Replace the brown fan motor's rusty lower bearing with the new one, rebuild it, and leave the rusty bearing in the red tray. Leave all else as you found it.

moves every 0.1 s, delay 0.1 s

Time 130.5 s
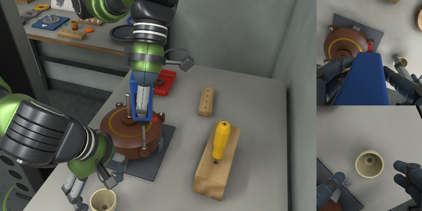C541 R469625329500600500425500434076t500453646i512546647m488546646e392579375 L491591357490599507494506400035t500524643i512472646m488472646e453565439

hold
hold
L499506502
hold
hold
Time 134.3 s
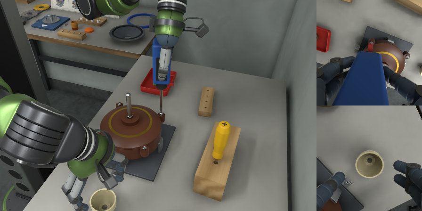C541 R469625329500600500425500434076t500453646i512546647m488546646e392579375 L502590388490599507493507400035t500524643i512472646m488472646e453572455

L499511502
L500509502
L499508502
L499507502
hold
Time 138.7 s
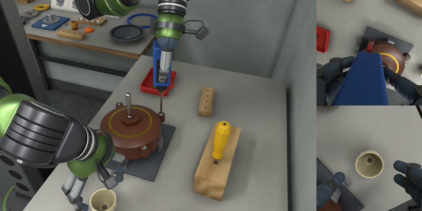C541 R469625329500600500425500434076t500453646i512546647m488546646e392579375 L502591388490599507495507400035t500524642i512472646m488472646e452572455

L507469497500502500500
L522469489499507499500
L537486482500512500500
L549498476500515500500
L555502473500516500500
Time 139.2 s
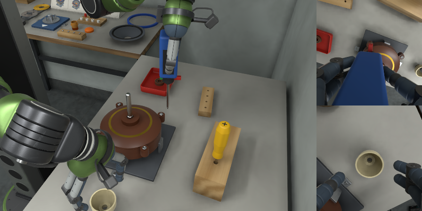C541 R469625329501600500425500434076t500453646i512546647m488546646e392579375 L507584385490599508490507401035t500524643i512472646m488472646e459568450

L557503472499516500500
L556502473499516499500
L554502474499516499500
L551503475499515499500
L539508481499511499500
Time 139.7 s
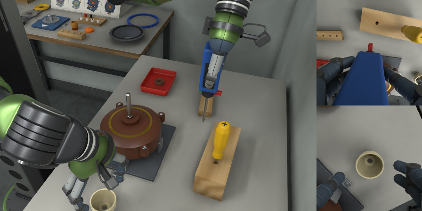C541 R469626329500600500425500434076t500453646i512546647m488546646e392579375 L531586374491599510468507405035t500524643i512472646m488472646e477552438

L525513488499507499500
L512512495
hold
hold
hold
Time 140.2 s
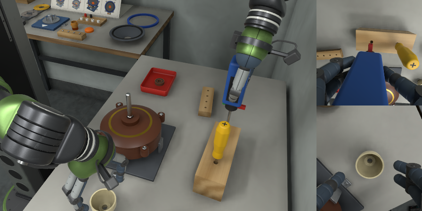C541 R469626329500600500425500434076t500453646i512546647m488546646e392579375 L542590368493599510458506409035t500524643i512472646m488472646e486540433

hold
hold
R499508501 L499502502500499500500
R499517501 L499505502501498500500
R498523502 L499507502
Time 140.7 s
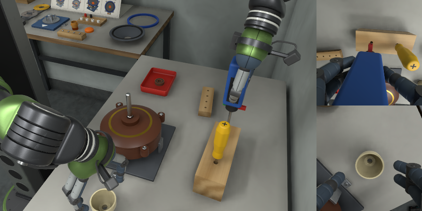C541 R469627329500600500425500434076t500453646i512546647m488546646e392579375 L542591368493599510459506409035t500524643i512472646m488472646e485540433

R499523502 L499507502
R499521502 L499507501
R499518501 L499507501
R499512501
hold
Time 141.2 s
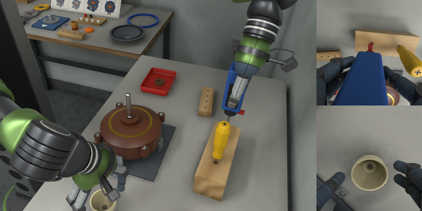C541 R469636329500600500425500434076t500453646i512546647m488546646e391579375 L542594368493599511460507409035t500524643i512472646m488472646e485540433

L499499502
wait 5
L499497502
hold
hold
hold
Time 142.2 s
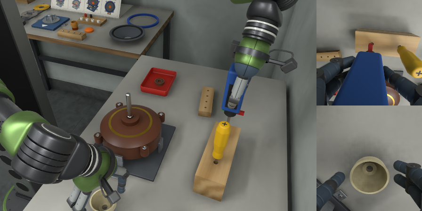C541 R469637329500600500425500434076t500453646i512546647m488546646e391579376 L542595368493599511460507409035t500524643i512472646m488472646e485541433

L499503501500495500500
L499509501500490500500
L499516502500484500500
L499520502499480500500
L499524502499482500500
L500526502499485500500
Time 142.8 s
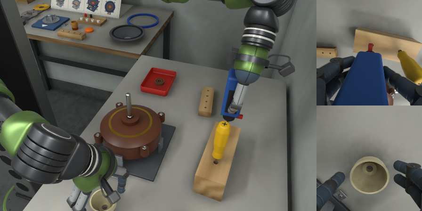C541 R469637329500600500425500434076t500453646i512546647m488546646e391579376 L542599368491599510474507404035t500524643i512472646m488472646e484544434

L499525502
L499520502
L499512501
hold
hold
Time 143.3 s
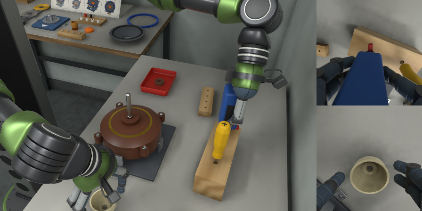C541 R469637329500600500425500434076t500453646i512546647m488546646e391579376 L542609368490599508487506401035t500524643i512472646m488472646e482546436

hold
hold
Rt500504500i500496500m500495500 L499500501t500469486i500529490m500529490
Rt500511500i500488500m500488500 Lt500489497i500510498m500510498
Rt500511500i500488500m500488500 Lt500501500i500499500m500499500
Rt500512500i500488500m500488500 Lt500502500i500498500m500498500
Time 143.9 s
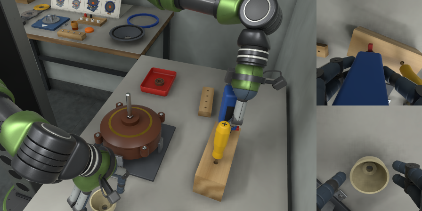C541 R469637329500600500425500434068t500457646i512542647m488542646e391579375 L542609368490599508487506401036t500524643i512472647m488472647e482546436

Rt500505499i500496500m500496500 Lt500503500i500497500m500497500
Rt500520495i500485497m500485497 Lt500503500i500497500m500497500
Rt500535486i500473492m500472492 Lt500512501i500491500m500491500
Rt500543479i500464487m500464487 Lt500511502i500492500m500492500
Rt500540482i500466488m500465488 Lt500509502
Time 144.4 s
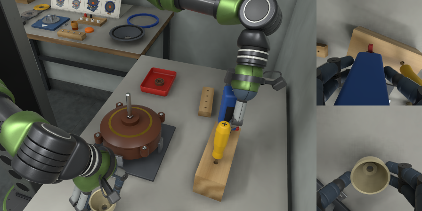C541 R469637329500600500425500434048t500468645i512532647m488533646e391579375 L542610368490599508487506401047t500530643i512466647m488467647e482546436

Rt500538484i500465488 Lt500504501i500498500m500498500
R499497501t500536485i500467489m500466489 L499497502
R499487502t500534486i500468489m500467489 L499488502t500501500
R500475504t500534487i500469490m500468490 L500476501
R503464515t500533487 L499460501
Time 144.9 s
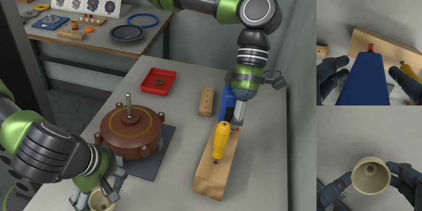C541 R469636329500600500425500434047t500469644i512533646m488533646e391579376 L542609368490599508487506401061t500539645i512461647m488461647e482546436

R506458528 L499449502
R509455540t500532488i500470490m500469490 L495445510
R511455547 L490449520
R511455550 L483462535
R511456550 L477475547
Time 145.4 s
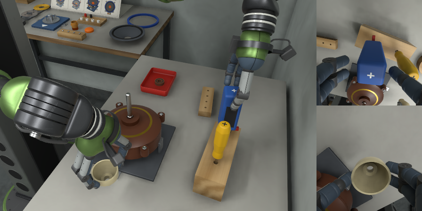C541 R472620340500600500425500434047t500469644i512533646m488533646e388579378 L541590370490599507487506401061t500539645i512461647m488461647e481547437

R511455550 L474485554
R511456550501500500500 L473489555
R512456550 L477491547
R512456550 L482494537
R511457549 L489496522
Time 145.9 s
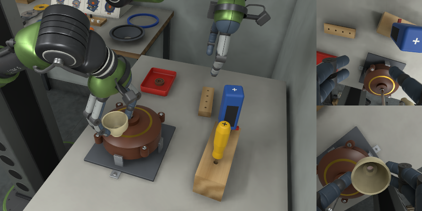C541 R476602360500600500425500434047t500469644i512532646m488533646e388579377 L532582390491599507487506401061t500540645i512461647m488461647e473560448

R510460547 L494498511
R508474538 L497499504
R505489527
R502499515
hold
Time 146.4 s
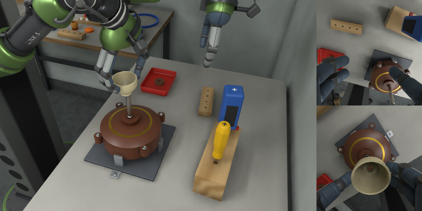C541 R481588377500600500425500434047t500469644i512532646m488533646e395579375 L529582395490599507487506401061t500540645i512461647m488461647e471562451

hold
hold
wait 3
L500499500
R499499501
hold
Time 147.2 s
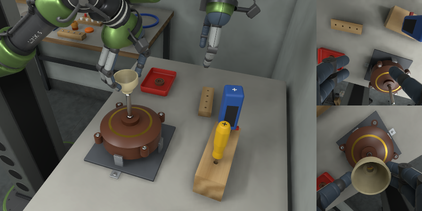C541 R481589379500600500425500434047t500469644i512532646m488533646e395579375 L529582395490599508487506401061t500540645i512461647m488461647e471562451

hold
R500503502499500501500
R501507502498500502500
R501513502498500502500
R501518502498500502500
R500529502
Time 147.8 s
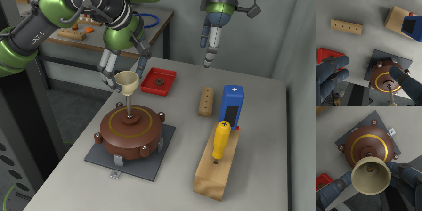C541 R481591379499600499425498434047t500469644i512532646m488533646e395579375 L529582395490599508487506401061t500540645i512461647m488461647e471562451

R499537501
R499540501
R499536501t500531489
R499525501
hold
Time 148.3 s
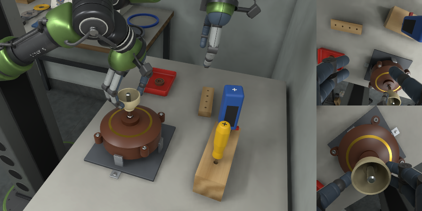C541 R481603379497600498425496434047t500469644i512532646m488533646e389579376 L529582395490599508487506401061t500540645i512461647m488461647e471562451

hold
hold
hold
R499500501
R499502501
R499505501
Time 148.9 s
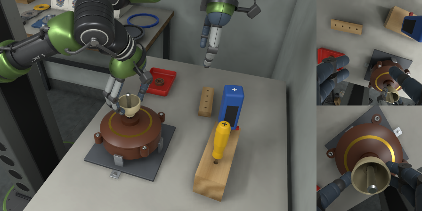C541 R481608379497600498425497434047t500469644i512532646m488533646e388579376 L529582395490599508487506401061t500540645i512461647m488461647e471562451

R499507501
R499508501
R499510501
R499512501
R499514501t500534487i500471492m500471492
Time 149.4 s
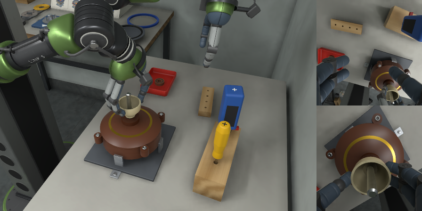C541 R481609379498600498425497434047t500469644i512532646m488533646e387579376 L529581395490599507487506401061t500540645i512461647m488461647e471562451

R499515500
R499515501
R499516501t500534486i500469491m500468491
L500500500
Rt500535485i500467490m500466490
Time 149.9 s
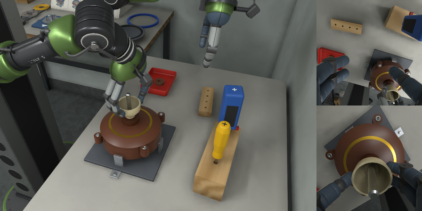C541 R482610380498600497425497434046t500471643i512534646m488535646e388579376 L529581395490599507487506401061t500540645i512461647m488461647e471562451

hold
Rt500536484i500465489m500464489
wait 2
R497508500t500520494i500481496m500481496
R497504500t500499500i500499500m500499500
R497503500t500499500i500501500m500501500
Rt500498500i500502500m500502500
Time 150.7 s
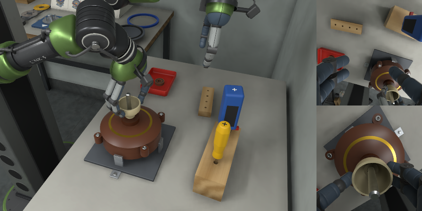C541 R482610380497600497425496434048t500470643i512535646m488535646e388579376 L529582395490599507487506401061t500540645i512461647m488461647e471562451

R498500501t500498500i500503500m500503500
R498497501t500491501i500508500m500508500
R498489501t500484502i500510501m500510501
R499478500t500486502m500507501
R502465497t500493501
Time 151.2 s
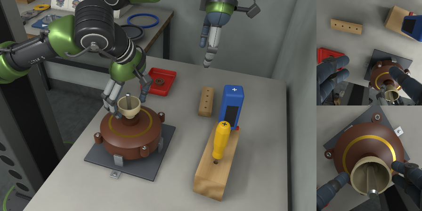C541 R481609380497600498425497434070t500457644i512544646m488544646e387579376 L529581395490599507487506401061t500540645i512461647m488461647e471562451

R505456491
R510460479
R515469468
R515479466
R513486470
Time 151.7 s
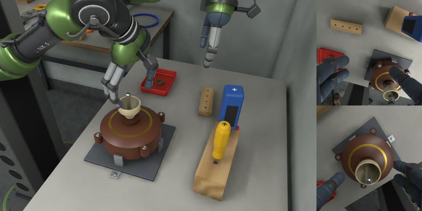C541 R484596374498600498425497434076t500453645i512546647m488546647e396579375 L529582395490599507487506401061t500540645i512461647m488461647e471562451

R508492481
hold
hold
hold
hold
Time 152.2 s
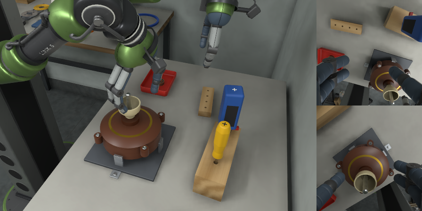C541 R488592366497600498425497434076t500453645i512546647m488546647e403578373 L529582395490599508487506401061t500540645i512461647m488461647e471562451

hold
hold
hold
hold
hold
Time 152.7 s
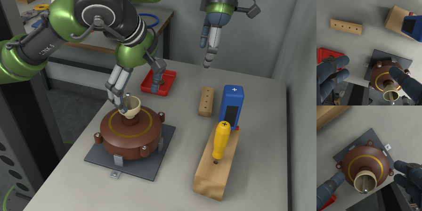C541 R488592366497600498425497434076t500453645i512546647m488546647e403578373 L529582395490599508487506401061t500540645i512461647m488461647e471562451

hold
hold
hold
hold
hold
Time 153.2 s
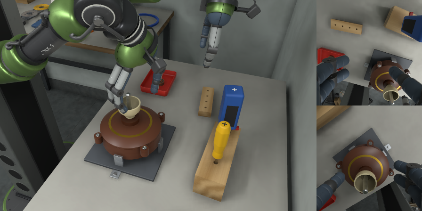C541 R488592366497600498425497434076t500453645i512546647m488546647e403578373 L529582395490599508487506401061t500540645i512461647m488461647e471562451

done
